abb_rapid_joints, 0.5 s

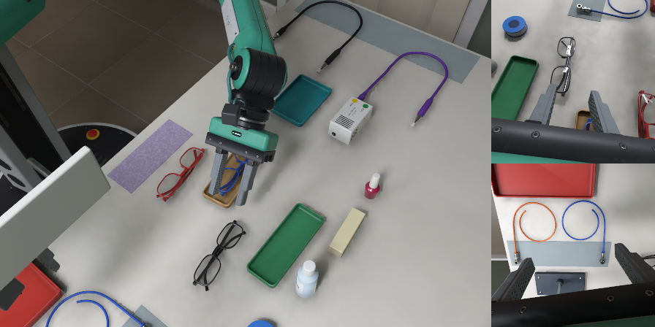R joints 93 67 -84 103 -87 98 -144, 557 -414 190, 0 0 -100, 0 100 0, 110. L joints 68 16 -72 75 -87 57 -49, 679 -98 74, 5 -71 -70, -99 6 -13, 44. Torso joints 577. Camera 917 -439 756, -29 49 -82, 89 45 -4
T_ROB_R: MoveAbsJ [93.2,67.0,-84.4,102.6,-87.0,98.0,-144.2], vmax, fine, tool0;
T_ROB_R: g_MoveTo 110.0;
T_ROB_L: MoveAbsJ [68.1,15.7,-71.7,74.5,-87.0,57.2,-49.0], vmax, fine, tool0;
T_ROB_L: g_MoveTo 44.0;
Set_torso [576.8];

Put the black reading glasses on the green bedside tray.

T_ROB_R: MoveAbsJ [93.2,67.1,-84.4,102.7,-86.9,98.0,-144.1], vmax, fine, tool0;
T_ROB_L: MoveAbsJ [68.9,8.8,-72.4,67.0,-88.5,55.3,-49.9], vmax, fine, tool0;
